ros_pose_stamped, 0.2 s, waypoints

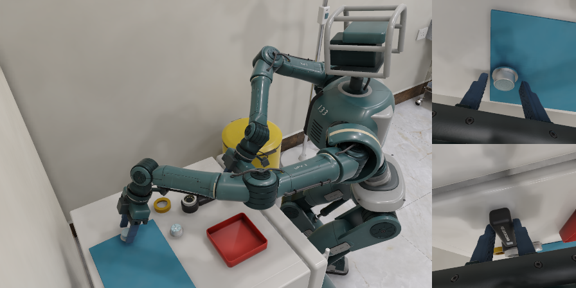R 409 248 24, 45 37 -81, -64 77 0, 30. L 651 469 32, 32 25 -91, -60 80 1, 52. Base. Camera 242 1095 892, 17 -76 -62, -98 -19 -3
right_pose: {position: {x: 0.4091, y: 0.2484, z: 0.0236}, orientation: {x: -0.325, y: 0.896, z: 0.102, w: 0.287}}
right_gripper: {position: 0.0296}
left_pose: {position: {x: 0.6514, y: 0.4693, z: 0.0325}, orientation: {x: -0.307, y: 0.929, z: 0.071, w: 0.196}}
left_gripper: {position: 0.0519}
base: {forward: 0.0000, left: 0.0000, turn_left: 0.000}

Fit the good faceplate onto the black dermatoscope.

right_pose: {position: {x: 0.4089, y: 0.2481, z: 0.0238}, orientation: {x: -0.325, y: 0.896, z: 0.101, w: 0.286}}
right_gripper: {position: 0.0159}
left_pose: {position: {x: 0.6514, y: 0.4693, z: 0.0296}, orientation: {x: -0.306, y: 0.929, z: 0.071, w: 0.197}}
base: {forward: -0.0002, left: 0.0000, turn_left: 0.000}
